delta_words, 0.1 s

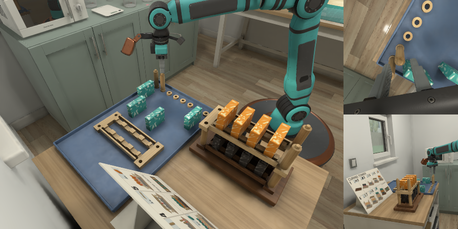R -48 499 811, 1 100 -1, 5 -1 -100, 35. Camera 1436, -1 70 71, 100 1 0

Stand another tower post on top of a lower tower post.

R left 2 down 3 away 3 tipaway 0
